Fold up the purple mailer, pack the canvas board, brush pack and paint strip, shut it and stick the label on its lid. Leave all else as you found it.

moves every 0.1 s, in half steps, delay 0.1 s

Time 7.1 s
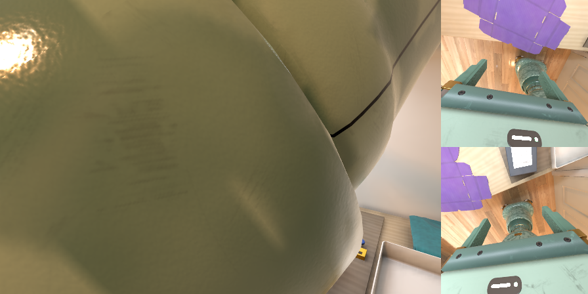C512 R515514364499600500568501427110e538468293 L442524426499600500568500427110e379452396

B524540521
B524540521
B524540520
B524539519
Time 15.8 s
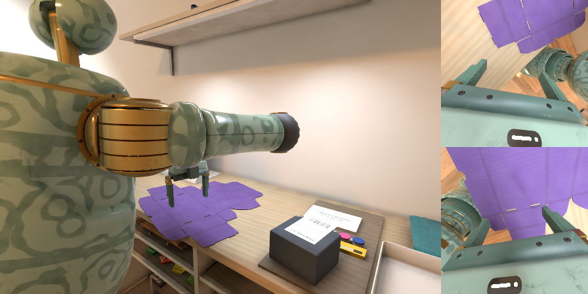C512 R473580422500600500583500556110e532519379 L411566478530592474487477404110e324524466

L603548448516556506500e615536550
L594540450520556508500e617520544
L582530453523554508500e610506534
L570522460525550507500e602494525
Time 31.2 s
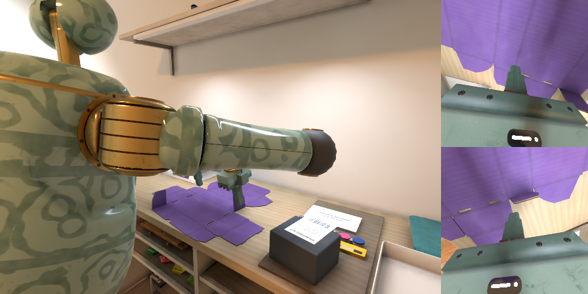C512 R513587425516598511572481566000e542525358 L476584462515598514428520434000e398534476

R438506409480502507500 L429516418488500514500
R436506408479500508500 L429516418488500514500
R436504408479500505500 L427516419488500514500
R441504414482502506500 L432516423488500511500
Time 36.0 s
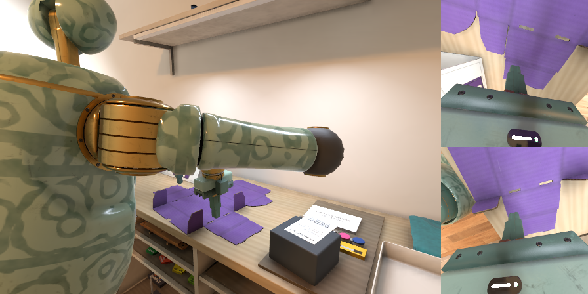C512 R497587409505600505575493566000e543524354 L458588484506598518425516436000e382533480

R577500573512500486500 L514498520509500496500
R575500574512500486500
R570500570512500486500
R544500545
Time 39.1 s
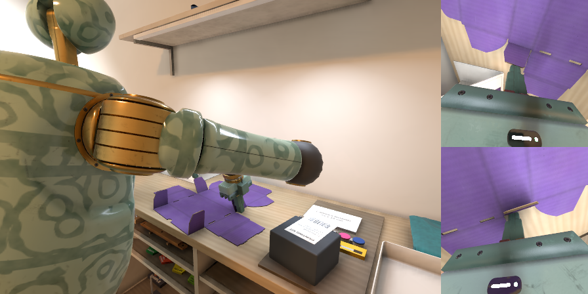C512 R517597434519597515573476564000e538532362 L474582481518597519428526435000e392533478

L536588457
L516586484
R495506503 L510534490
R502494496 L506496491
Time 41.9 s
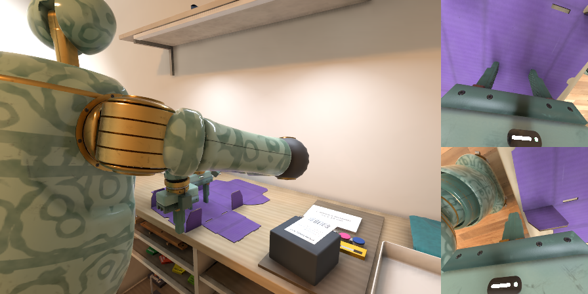C512 R469595400500600499574501567000e535533370 L478596445500600500426500433064e409540469

R516478516
R515470514
R516466516
R521466519
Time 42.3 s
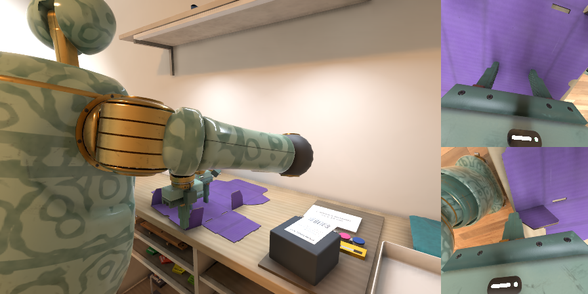C512 R472591403499600499574501567000e536529369 L478596445500600501426500433064e409540469

R525468524
R529472526
R534478530
R536484533
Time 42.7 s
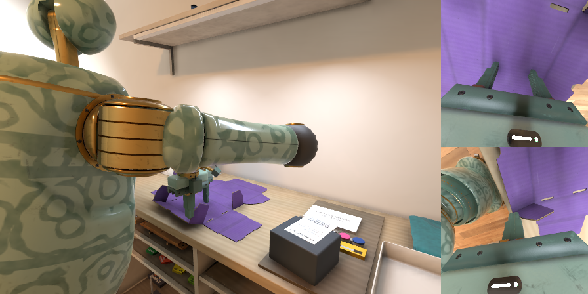C512 R476585406499600499574502567000e538524368 L478596445500600500426500433064e409540469

R539492534
R540500535
R539508534
R534514530 L497512500
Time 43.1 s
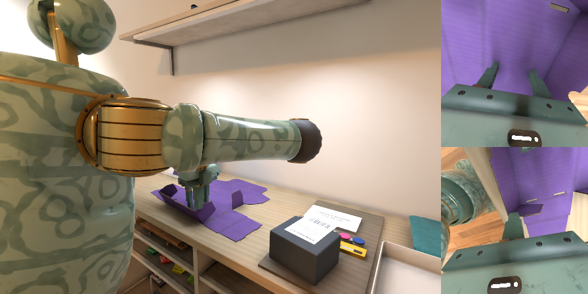C512 R483581412499600499574502567000e539522366 L478596445500600500426500433064e409540469

R523514518500500497500 L490474503
L481432504500502500500
L473402500
L460408489
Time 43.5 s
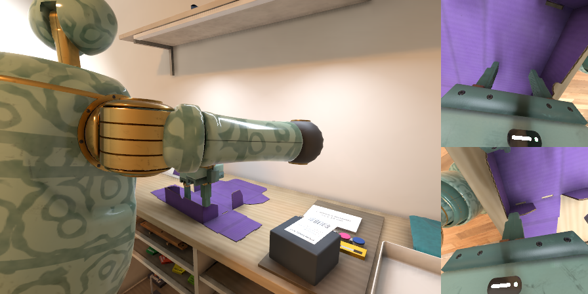C512 R487582417499600500574501567000e539522366 L476590446500600500426500433065e408536471

L439444470
L426488455
L442542463
L469574481e477560492
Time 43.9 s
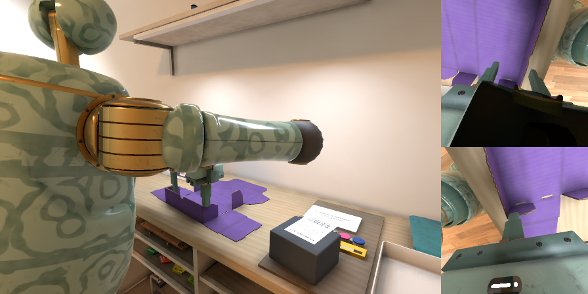C512 R487582417500600500574501567000e539522366 L464579440501600501426501433065e401527477

L488560494
L498522497
hold
hold
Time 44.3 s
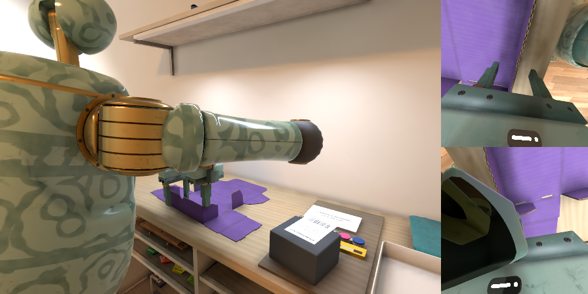C512 R487582417500600500574500567000e539522366 L460589438500600500425500433065e398536475

L500500500500500500460
L500500500500500500460
L500500500500500500460
L500500500500500500472
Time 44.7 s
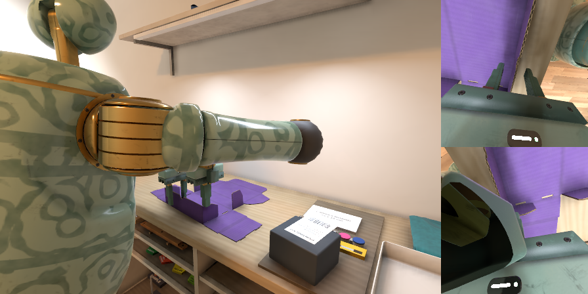C512 R487582417500600500574500567000e539522366 L460589438500600500425500433025e398535475

hold
hold
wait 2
R504506499
R518486512498500501500
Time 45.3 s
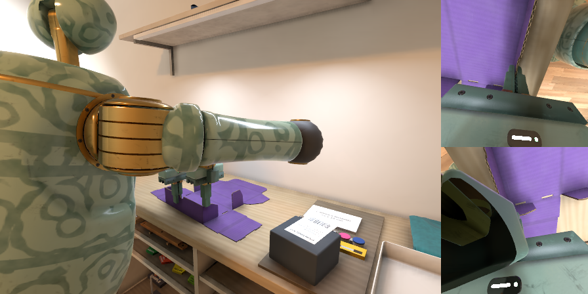C512 R487582417500600500574500567000e539522366 L460589438500600501426501433003e398535475

R535466529497500502500
R549470544495500506500e501490502 L500510500
R555486549493500507500e496504508 L500516500
R560496553491500509500 L500518500
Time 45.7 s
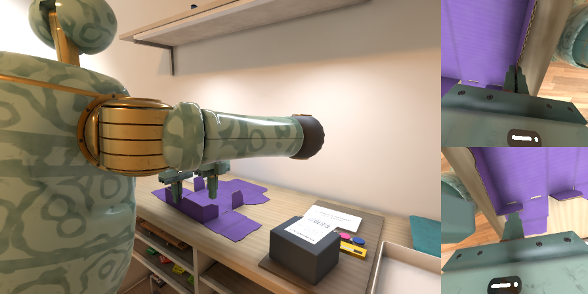C512 R494577422497600497574504567000e539520366 L460589438501600501426501433003e398536476

R557498552491500509500
R535500532495500506500
R514500512
hold
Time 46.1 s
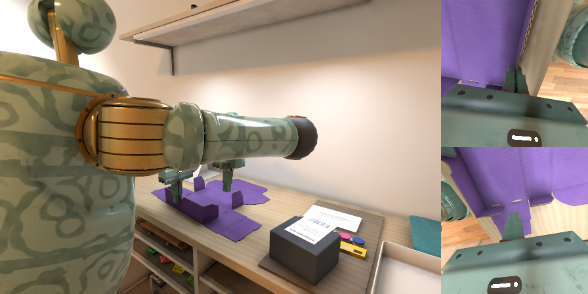C512 R504577431490599491574513566000e538520369 L460589438500600501426501433003e398536475

hold
hold
hold
R501502502
R504502502
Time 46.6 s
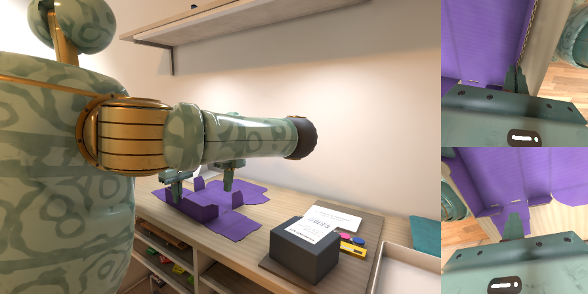C512 R504577431491599492574512566000e538520369 L460589438501600501426501433003e398536475

hold
R501500502
hold
hold
R521500519500498500540
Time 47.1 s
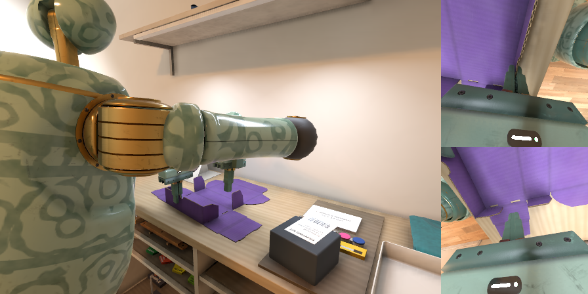C512 R505577432491599492574512566000e538521369 L460589438501600501426501433003e398536475

R542500539500498500540
R552500549500498500540
R547504545500496500536
R531518529
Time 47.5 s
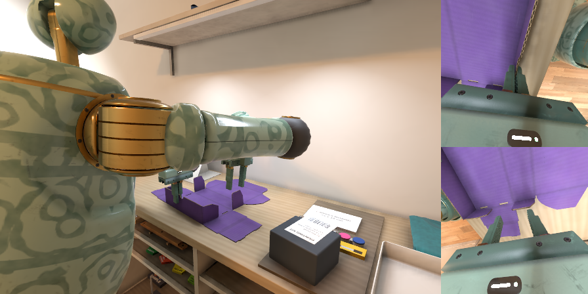C512 R513577439490599491573513567067e536521373 L460589438501600501426501433003e398536475

R514536512
R501558502
R499572498
R495562496
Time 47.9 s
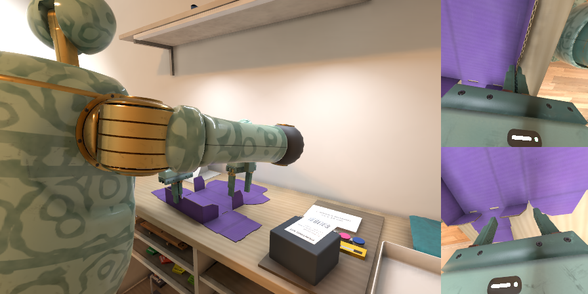C512 R515586441491599491572513568076e533525375 L460589438501600501426501433003e398536475

R494540495
R490516490
R487498485
R485480486
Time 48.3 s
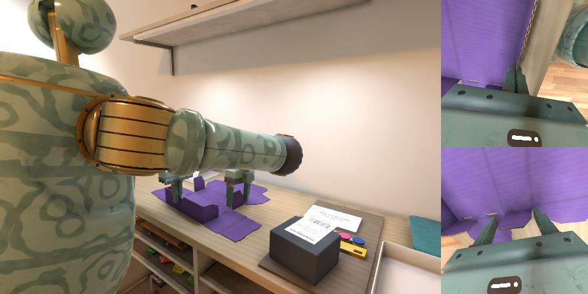C512 R513593440491599491572513568077e533531374 L460589438501600501426501433003e398536475

R485472489
R482466486
R480468482
R475470479
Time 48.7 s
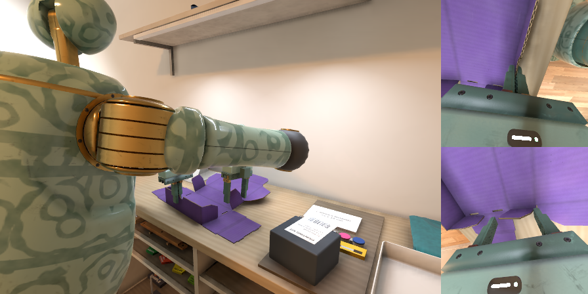C512 R511587437492599492573511568077e535528372 L460589438500600500425500434003e398536476

R470474475 L501518502
R466480470
R464486467
R461496466
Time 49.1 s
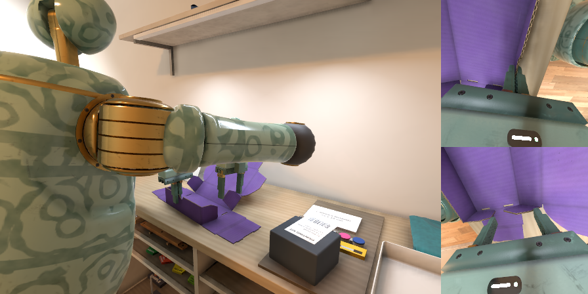C512 R506581433492599493573510568077e537524370 L460589438500600500425500434003e398536475

R461504466
R464510467
R468516469
R474518474
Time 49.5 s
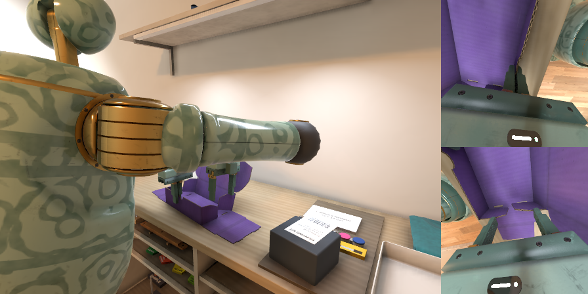C512 R499580426493600493573510568076e538522367 L460589438500600500425500434003e398536475

R479518478497500502500
R488520487504500495500
R494520495509500489500
R498516497507500493500
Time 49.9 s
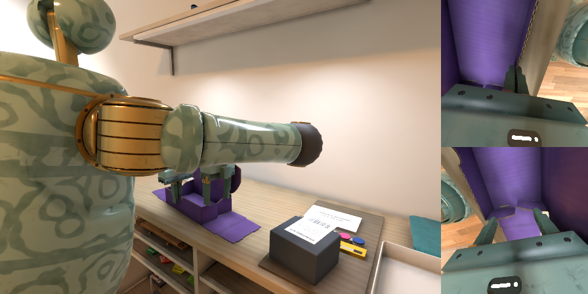C512 R496582423497600497573504568077e539523366 L460589438500600500425500434003e398536475

hold
hold
R499514498497500502482 L501518502501496502540
L501518502501496502540
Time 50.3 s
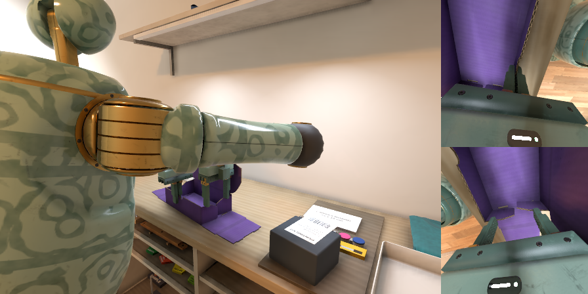C512 R495582423499600500573501568076e539523365 L460589438500600500425500434003e398536475

R499512498 L501514502500498500530
hold
L500492500
L500464500500498500500
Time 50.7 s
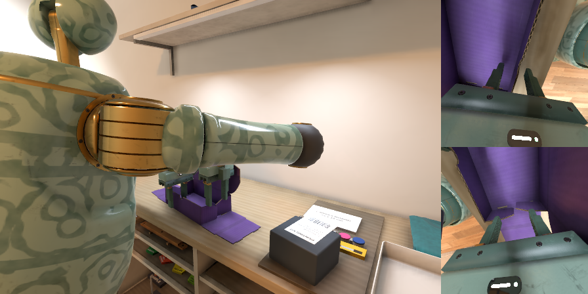C512 R496583423499600500573501568059e539524365 L460592438500600500426500433044e398537475

L495434503500496500500
L484426516500496500500
L472438530500492500500
L462464554500470500500
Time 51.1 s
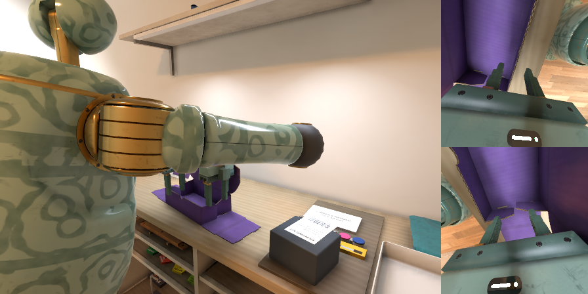C512 R496583423499600500573501568059e539524365 L458579440500600501427501431044e397528478

L456486576500444500500
L453498585498432501500e421488517
L451500587498430501500e422492512
L451504587500430500500
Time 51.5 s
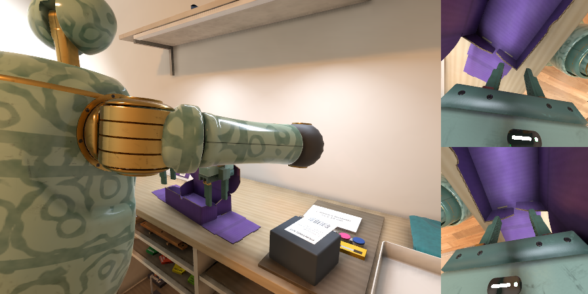C512 R496583423499600500573501568059e539524365 L449576456500600500460500408044e383523482

L453506585501428502500
L455514584501428502500
L456520583500430500500
L456528583500430500500
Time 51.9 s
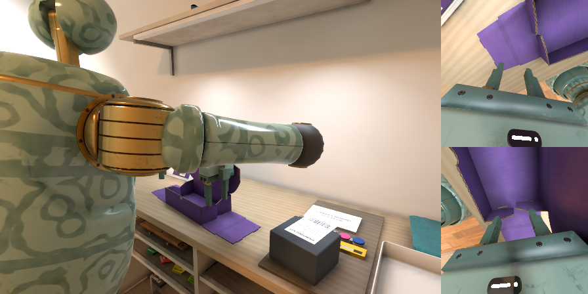C512 R496583423499600500573501568059e539524365 L439578474500600500511500401044e369521483

L457530585500430500500
L459530584501430502500
L460530578501434502500
L475520547500458500500
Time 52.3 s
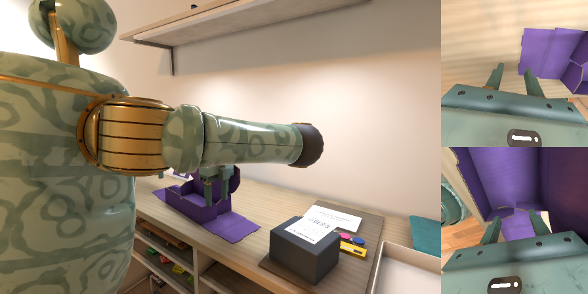C512 R496583423499600500573501568059e539524365 L430584492499600500559500419044e360522482

L492506516502486499500
hold
hold
hold
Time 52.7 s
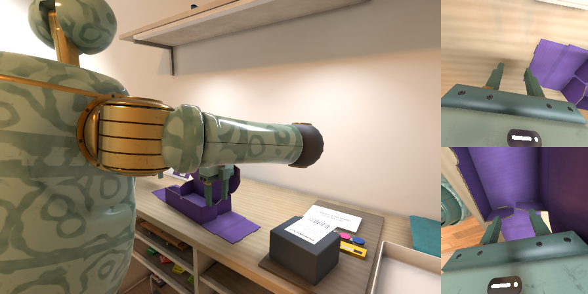C512 R496583423499600500573501568059e539524365 L428586496500600500569500427044e358522481

L500500500
R498512497 L504518499500502500494
L510550497500506500500
R498514497 L512562496500506500500
L508550497500504500500
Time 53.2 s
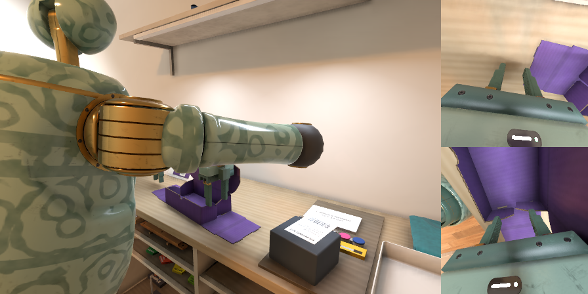C512 R496583423499600500573501568059e539524365 L430593495500600500567500425038e359525481

L510530493
L516514484
L516502481
R498514497 L512498486
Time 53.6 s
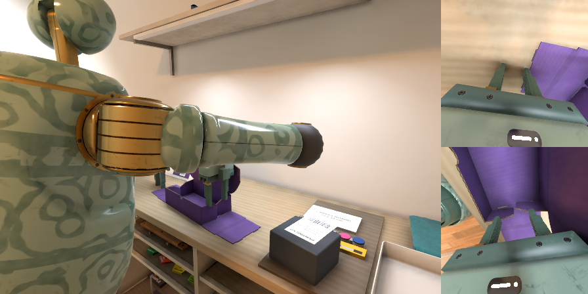C512 R496583423499600500573501568058e539524365 L432597494500600500566500425037e361528481

L511492487
L511486487
L510478490
L509470491
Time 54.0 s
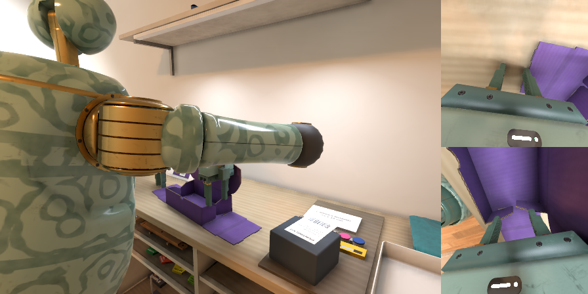C512 R495583423499600500573501568058e539524365 L432596493499600501566501425037e362528481

L511464487
L517462483
L519470482
hold
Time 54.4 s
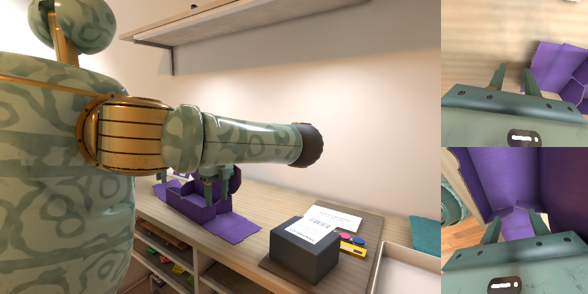C512 R495583423499600500573501568058e539524365 L434589491499600501566501425037e363525482

hold
hold
L518494480
R499512498 L530488466496500498500
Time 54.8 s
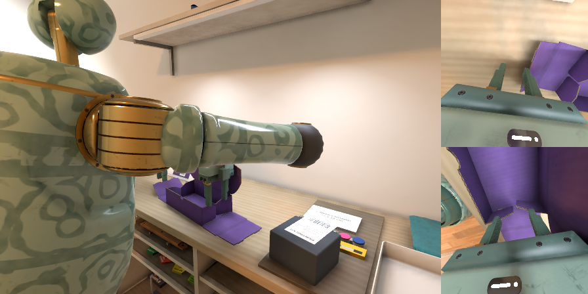C512 R495583423499600500573501568058e539524365 L435587490499600501566501425037e363524482

L539494458486500488500
R499512498 L539504458475500479500
L537496459469500473500
L539472458469500471500
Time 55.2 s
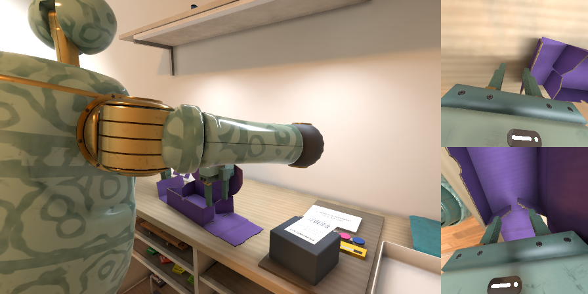C512 R496583423499600500573501568058e539524365 L442586482509599489565486425038e365525482

L544464451470500472500
L549468445471500474500
L551482444475500479500
L549494445482500486500
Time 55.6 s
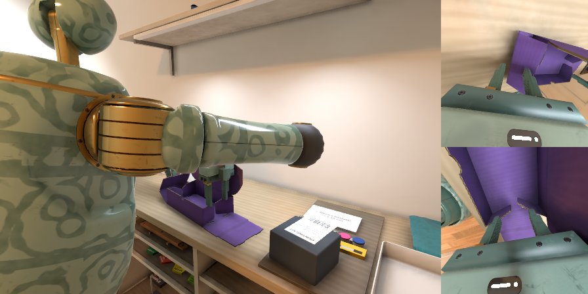C512 R496583423499600500573501568058e539524365 L451579472527591468560458431038e364527482

L544506451493498493500
L539514458500498497500
L533518474515494497500
L530530486528490495500
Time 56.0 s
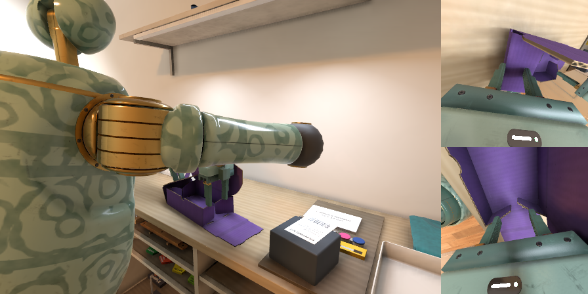C512 R496583423499600500573501568059e539524365 L459578463532588466558453434038e368530481

L528540497534488493500
L525548504536488492500
R503504505500500500500 L503504505498500501500
L500500500487504502500
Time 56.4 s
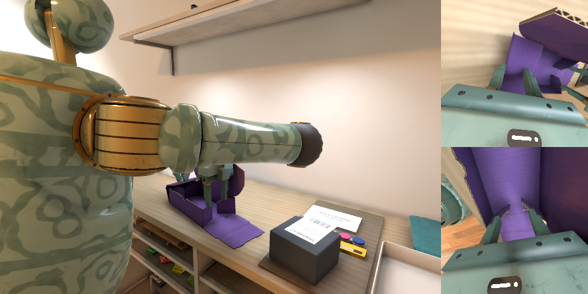C512 R495583423499600500573501568058e539524365 L462579463535593486562466429038e371528482

hold
hold
hold
R497508495497508502500 L499512506488508501500
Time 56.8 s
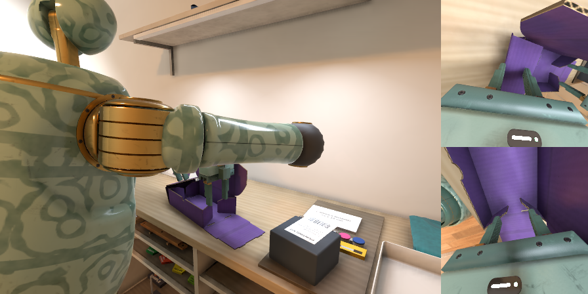C512 R496582423499600500573500568058e539523365 L462578463536592484561464430038e371528482

R491510491495516503500 L500518510478516501500
R494518492497514502500 L499524508477514499500
R498524494 L499528498479508498500
R499524496 L507526485487504499500
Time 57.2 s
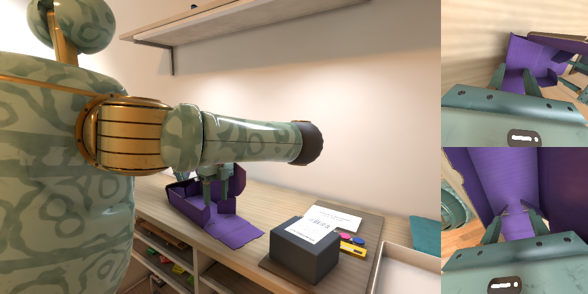C512 R495582423498600499578502562058e539523365 L461579465534589469555455430038e370530482

R499524496498500501500 L516524474
R502522496 L521522468
L521522468
L520522473502500499500
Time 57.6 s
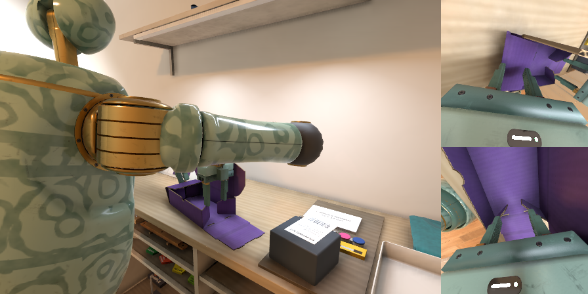C512 R495583423498600499578502562057e539523365 L464579462534588467555453431038e372531481

L519526479504498499500
L516528484503498498500
hold
hold
